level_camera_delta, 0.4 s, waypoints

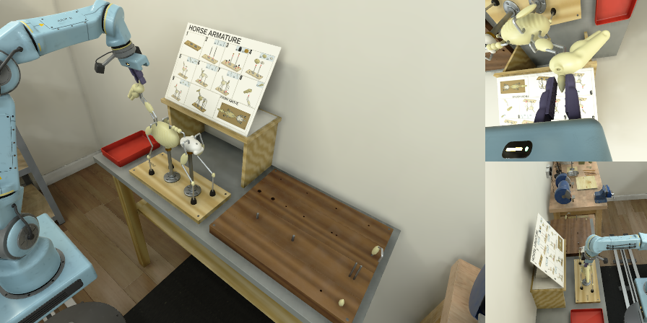R -325 373 900, 24 96 15, -78 10 62, 14. Base. Camera 714, 3 61 79, 100 -6 0

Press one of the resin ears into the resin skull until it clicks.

R500497500500500500511 B500500500
